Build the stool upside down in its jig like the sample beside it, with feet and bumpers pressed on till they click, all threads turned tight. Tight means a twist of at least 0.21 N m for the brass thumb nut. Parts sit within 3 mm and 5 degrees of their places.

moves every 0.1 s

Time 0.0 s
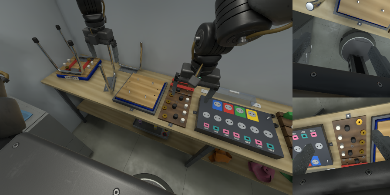C549 R538587325500600500405500532110e568481278 L448578377500600500595500468110e407499330

hold
R500498500 L500498500
R500492500e500492500 L500492500e500492500
R500484500e500484500 L500484500e500484500
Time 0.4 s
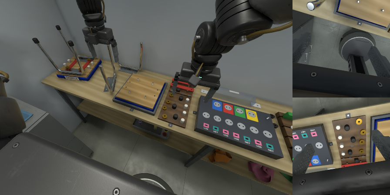C549 R538587325500600500405500532110e568482278 L448577377500600500595500468110e407499330

R500477499e500478499 L500477499e500478500
R500473499e500476497 L500472499e501476499
R500475499e500477498 L501474500e501476499
R500479500e500479500 L501479500e500479500
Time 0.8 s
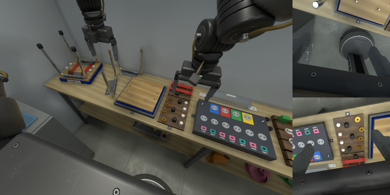C549 R538586325500600500405500532110e568481277 L448576377500600500595500468110e408499330

R501479500e500479500 L500480500e500479500
R500479501e500479500 L500479500e500479500
R500479500e500479500 L500479500e500479500
R500479499e500479500 L500479499e500479500
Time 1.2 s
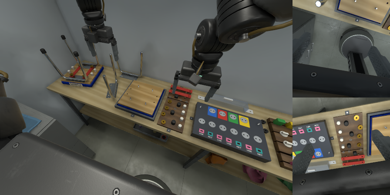C549 R538585325500600500405500532110e568481277 L448576377500600500595500468110e408499329

R500480499e500479501 L500480499e499480500
R500482500e500481502 L500482499e499481501
R500487500e500483504 L500487500e499484502
R500494500 L500494501
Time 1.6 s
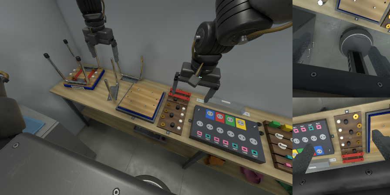C549 R538587325500600500405500532110e568481278 L448577377500600500595500468110e407498330

hold
hold
hold
hold
R506507493
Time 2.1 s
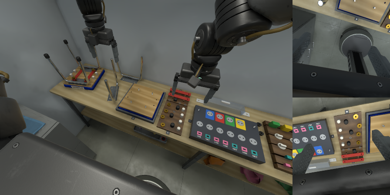C549 R538587325500600500405500532110e568481278 L448578377500600500595500468110e407499330

R512517486e517506505
R517527479e528513509
R522533474e536520511
R525537470e541526513
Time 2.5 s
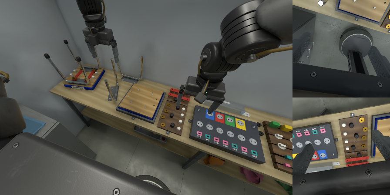C549 R544598317500600500405500532110e579486281 L448578377500600500595500468110e407499330

R524537470e544532514
R524537470e542536514
R523537469e541540512
R524537469e540543510
